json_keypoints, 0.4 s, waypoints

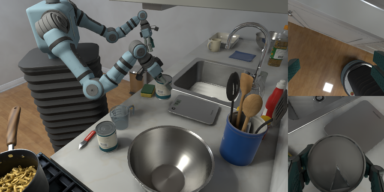R 498 -287 142, 55 14 -82, 23 -97 -1, 74. L 542 222 127, 23 -21 -95, -40 -91 11, 120. Camera 273 -1053 596, 13 82 -55, 98 -17 -2
{"right": {"points": [431.9, -303.0, 240.8, 487.4, -241.1, 142.4, 508.8, -332.3, 141.6]}, "left": {"points": [514.4, 248.0, 240.5, 514.3, 158.6, 134.2, 570.2, 286.1, 119.1]}}

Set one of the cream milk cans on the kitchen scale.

{"right": {"points": [576.0, -335.8, 242.1, 653.7, -307.8, 144.1, 633.7, -395.6, 144.5]}, "left": {"points": [514.3, 248.0, 240.7, 514.1, 158.5, 134.5, 570.1, 285.9, 119.2]}}
